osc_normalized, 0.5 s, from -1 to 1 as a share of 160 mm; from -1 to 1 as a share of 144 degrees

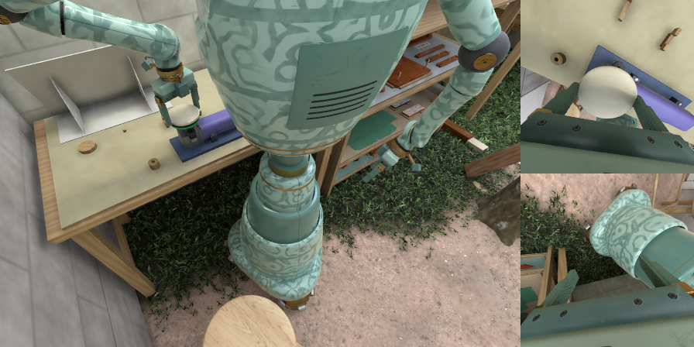R -23 -343 644, 11 44 -89, -53 78 32, 110. L 217 264 912, 0 0 -100, 48 -88 0, 97. Base. Camera -481 254 1408, 60 -21 -77, -34 -94 -1

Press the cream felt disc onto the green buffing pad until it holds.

[0.000, 0.000, 0.000, 0.000, 0.000, 0.000, -1.00, -0.003, 0.005, -0.156, 0.000, 0.000, 0.000, -0.59, 0.000, 0.000, 0.000]
